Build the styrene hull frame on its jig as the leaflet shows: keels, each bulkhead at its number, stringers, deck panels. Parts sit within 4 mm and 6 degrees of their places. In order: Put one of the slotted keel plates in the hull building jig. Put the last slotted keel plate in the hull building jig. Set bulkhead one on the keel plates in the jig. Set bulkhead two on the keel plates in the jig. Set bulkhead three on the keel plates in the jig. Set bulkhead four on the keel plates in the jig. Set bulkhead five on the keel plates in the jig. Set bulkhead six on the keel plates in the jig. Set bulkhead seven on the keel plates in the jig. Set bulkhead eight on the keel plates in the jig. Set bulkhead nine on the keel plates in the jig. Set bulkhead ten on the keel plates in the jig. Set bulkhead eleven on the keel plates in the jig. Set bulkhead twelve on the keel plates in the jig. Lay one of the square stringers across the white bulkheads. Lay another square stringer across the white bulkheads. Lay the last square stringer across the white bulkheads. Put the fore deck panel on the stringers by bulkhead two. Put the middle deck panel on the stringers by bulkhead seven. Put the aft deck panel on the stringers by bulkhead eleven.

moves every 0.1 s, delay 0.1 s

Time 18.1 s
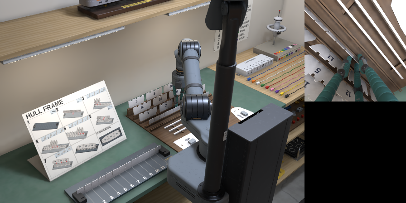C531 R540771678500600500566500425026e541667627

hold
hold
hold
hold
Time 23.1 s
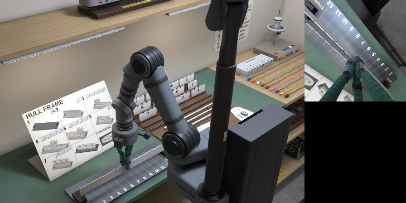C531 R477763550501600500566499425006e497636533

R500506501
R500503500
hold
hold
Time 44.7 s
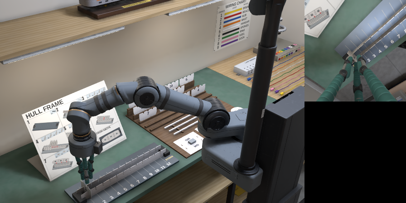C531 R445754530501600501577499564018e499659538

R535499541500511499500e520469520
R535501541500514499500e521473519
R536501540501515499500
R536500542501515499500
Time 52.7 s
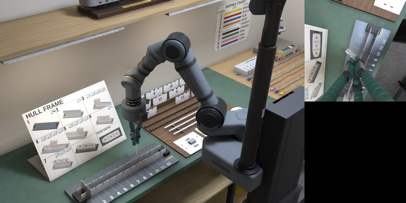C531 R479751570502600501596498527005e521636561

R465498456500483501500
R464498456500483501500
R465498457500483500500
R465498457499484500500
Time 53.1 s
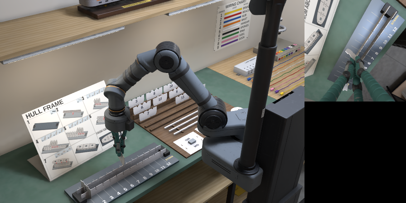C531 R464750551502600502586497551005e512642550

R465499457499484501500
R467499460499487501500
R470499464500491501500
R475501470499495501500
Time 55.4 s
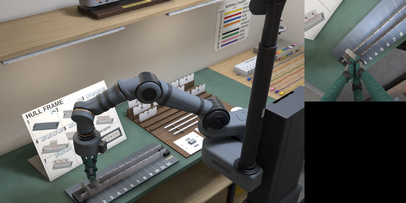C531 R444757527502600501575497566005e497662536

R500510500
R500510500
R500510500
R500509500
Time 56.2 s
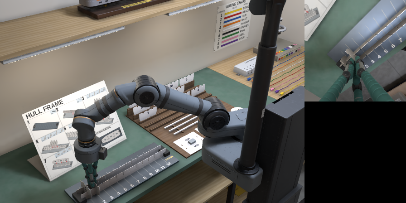C531 R444764527502600501575498566005e496665536

hold
hold
R500501500500500500512
hold
hold
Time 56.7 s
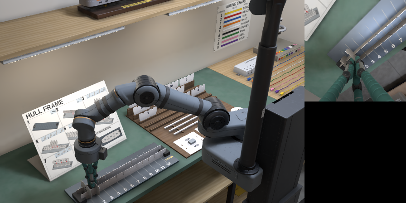C531 R444764527502600501575498566008e496665536

hold
hold
hold
R500495500
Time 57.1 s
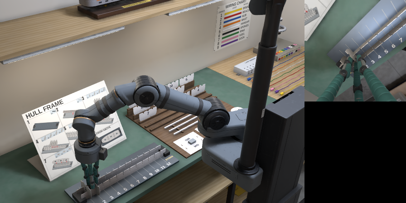C531 R444764527502600501575498566018e496665536

R500486500
R501481501
R501480501e505492498
R507485508500501499500
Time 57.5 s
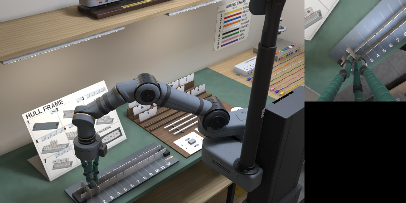C531 R445757528502600501575498566018e498661536

R516489519500502500500
R525493532500504500500
R531495540500508500500
R534496542500512499500
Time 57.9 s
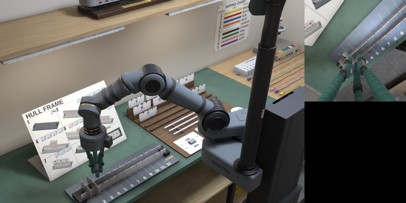C531 R452754538502600501578498562018e505650543

R535497543500515499500
R536498543500517499500
R536498544500517499500
R535498543500517499500e521485520
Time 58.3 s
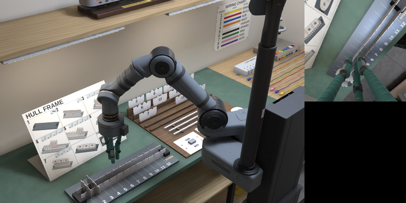C531 R469752559501600500592499540018e514640554

R535498543501517499500
R536498542501516499500
R536497544501516499500
R535497545500517500500
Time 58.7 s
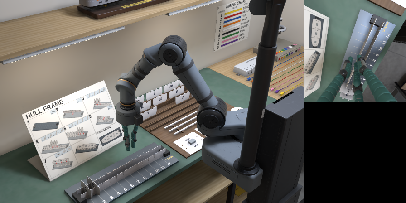C531 R485751577501600500599499516018e523635564

R534498545500517500500
R532498545500517499500
R529498546501517499500
R525498549501516499500
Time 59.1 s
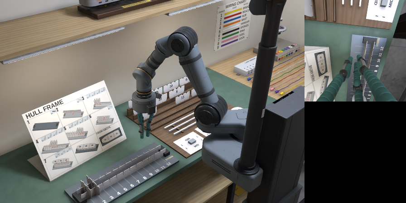C531 R497750595501600499600499493018e532632575

R521497551500516499500
R515497553500517500500
R509497555501517500500
R502498555501516500500
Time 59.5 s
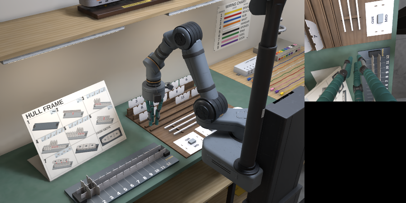C531 R505749617500600499595499468018e535634590

R495498555501517500500
R488497554501517500500e491518532
R482497552501516500500e488522532
R477497550501516501500e487525533
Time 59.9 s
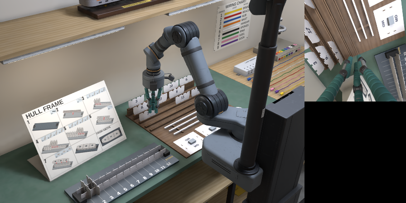C531 R502748641501600499584499445018e531641605

R472497549501516501500
R471498546501514501500
R472499542501511501500
R476500535501507501500
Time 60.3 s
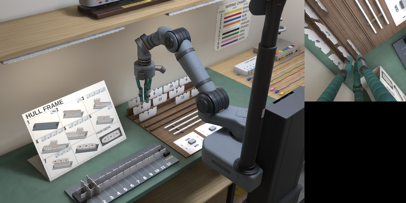C531 R491747661501600499570498428018e524655620

R480501530501503502500
R484503523501501502500
R488505516
R492505509
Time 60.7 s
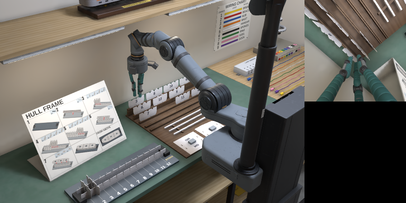C531 R483748673501600499566499425018e521669629

hold
hold
hold
hold
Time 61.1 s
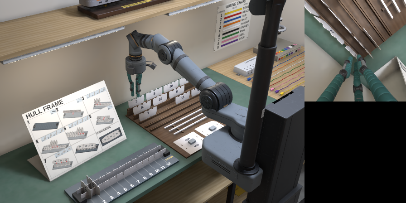C531 R482749674500600500566500425018e521670630

R500505501500500500507
R500511501
R500515501
R500515501
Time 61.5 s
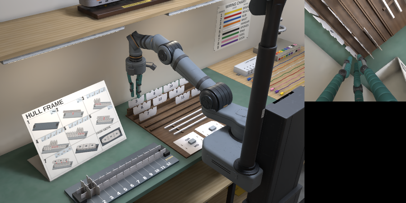C531 R482752674500600500566500425025e521672631

R500512500
R500508500
R500505500
hold
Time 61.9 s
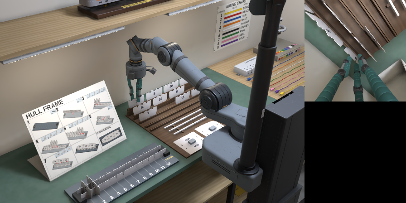C531 R482757675500600500566500425025e520673631

hold
hold
R500499500500500500475
hold
R500500500
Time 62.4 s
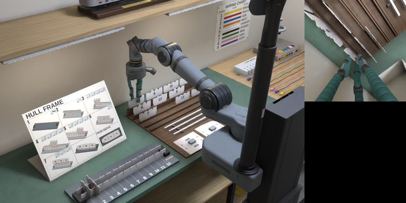C531 R482757675500600500566500425018e520673631

hold
hold
hold
hold
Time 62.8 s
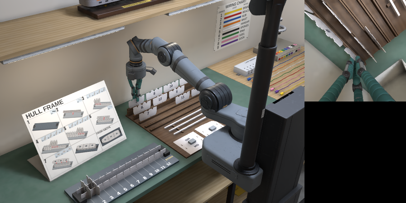C531 R482757674500600500566500425006e520673631

hold
R499495501
R499486500
R500477500
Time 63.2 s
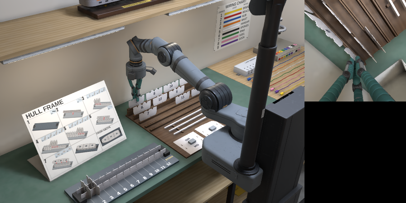C531 R482755674500600499566499425006e520672631

R502471498
R509473490e505475487
R518482479e508463474
R525492468500498499500
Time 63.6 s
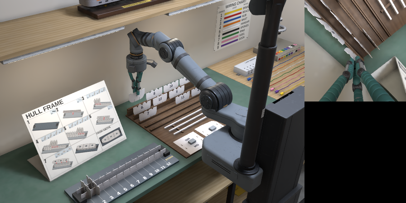C531 R486744671499600500566500425005e523661625

R530498459500495499500
R532501456500491499500
R532502454500486498500
R529503452499484498500
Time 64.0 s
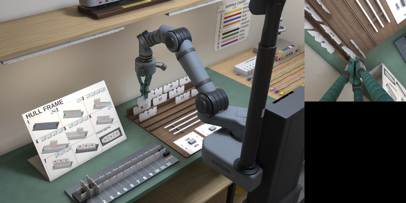C531 R499743653499600501575502434005e531644608

R526503451499483498500
R522503450499482498500
R517503448499482498500
R508503447499482498500
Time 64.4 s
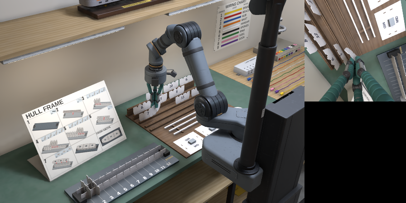C531 R507744634499600501588501453005e537634592

R499503446499482498500
R491503447499483499500
R484502448499483499500
R479502450499483499500e490500470
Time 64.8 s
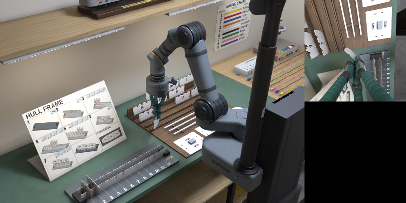C531 R506745611500600501597500477005e537631578

R475503453499483499500e487503472
R471503454499483500500
R469502455499482500500
R468502456499482500500
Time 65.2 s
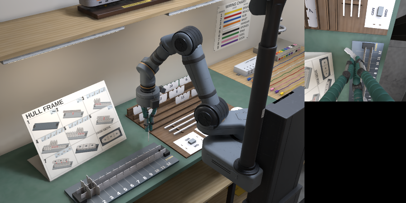C531 R495746590502600501600498504005e530632566

R467502457499483501500
R467502457499483501500
R467501458500483501500
R467502458500483501500
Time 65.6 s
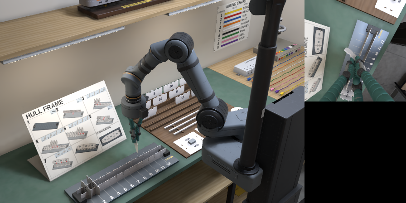C531 R479747569502600501594498533005e522635557

R467502458499483501500
R466502457499483500500
R466502458500483500500
R468502460500485501500
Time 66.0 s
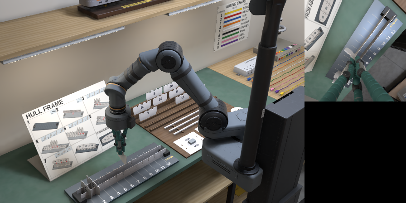C531 R465748551502600502583497556005e513642548

R472502464499489501500
R476503470499493501500
R480505475
R484506481499499501500
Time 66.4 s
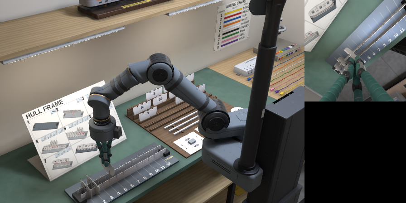C531 R454750537502600501576498565005e506649541

R489507487
R494506493
hold
hold
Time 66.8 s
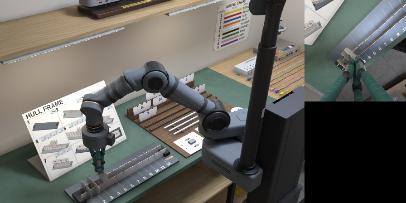C531 R451752533501600501575498566005e503653539

hold
hold
hold
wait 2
R499501500500500499500
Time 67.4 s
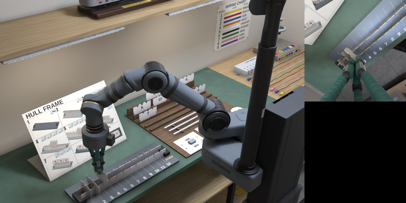C531 R451752533501600501576499565005e503652539

R498503500
R499505500501499499500
R500506500
R500507500500500500500
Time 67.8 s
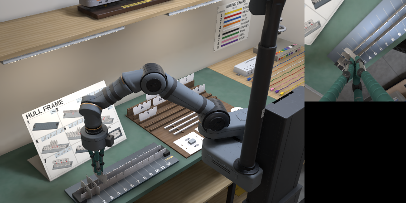C531 R451754533503600502575497566005e502654538

R500509500
R500510501
R500510500e498505496
R500510500
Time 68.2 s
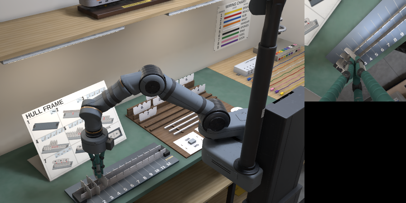C531 R451758533503600501575497566005e501656538

R500510499
R500510500
R500509500
R500507500
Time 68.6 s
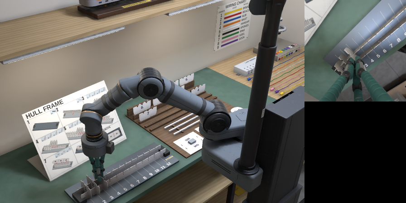C531 R451763533503600501575497566005e500658537

R500505500
hold
R500501500
hold
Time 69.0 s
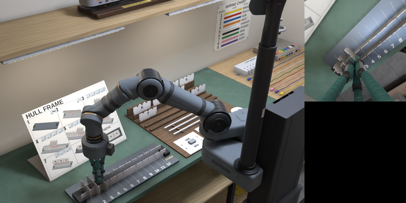C531 R451763533502600501575497566005e499659537

hold
R500501500500500500512
hold
hold
hold
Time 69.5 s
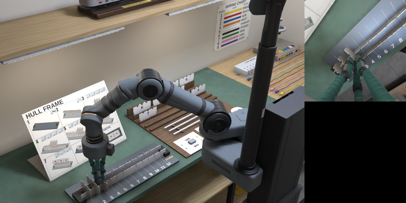C531 R451764533503600501575497566018e499659537

hold
hold
R500495500
R500486500
R501481501
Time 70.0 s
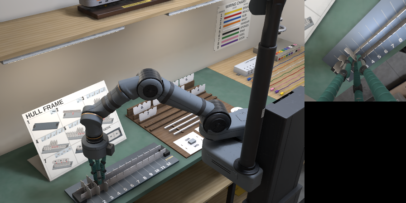C531 R451761533503600501575497566018e500657537

R501481502
R506485508
R515490519500501500500
R524495531500503500500
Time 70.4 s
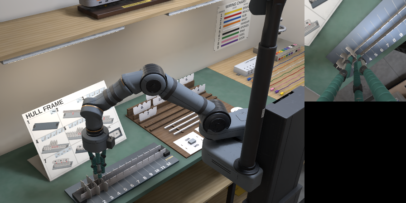C531 R454754537502600501576498565018e504651540

R530497539500505500500
R533499543500508499500
R535500543500510499500
R535500543500512499500e519485521
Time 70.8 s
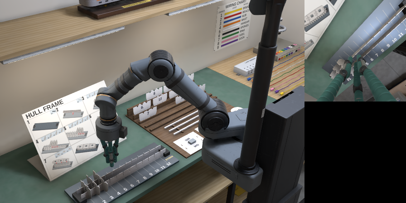C531 R468754555502600501582498557018e512642551

R534500544500513499500e519488521
R535500543500513499500
R534500543501513499500
R534500545501513500500
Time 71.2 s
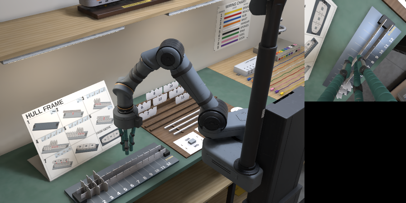C531 R482754574502600500592498540018e521637561

R535500544500513500500
R535500544500513499500
R533500544501513499500
R533500544501513499500
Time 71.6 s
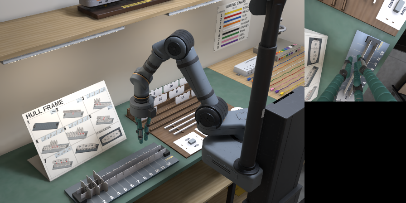C531 R495753590501600499597499523018e528634573

R533500544500513499500
R533500545500513500500
R532500546501513500500
R531500546501513499500e514502526
